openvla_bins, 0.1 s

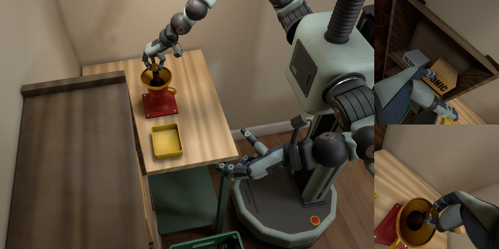R -114 -206 1222, 1 62 78, -100 -6 6, 18, tips 17 23 104, 19 54 105, 4 54 105, -8 36 47. L 101 56 764, -71 -38 60, 58 -80 17, 81, tips 13 11 103, 20 -89 104, 5 -89 105, -9 -33 56. Base. Camera 1833, -2 -62 -78

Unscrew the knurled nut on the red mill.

128 128 129 127 106 99 56 128 128 128 128 128 128 128 128 128 128 128 128 128 128 128 128 128 128 255 128 128 128 128 128 128 128 128 128 128 128 128 128 128 128
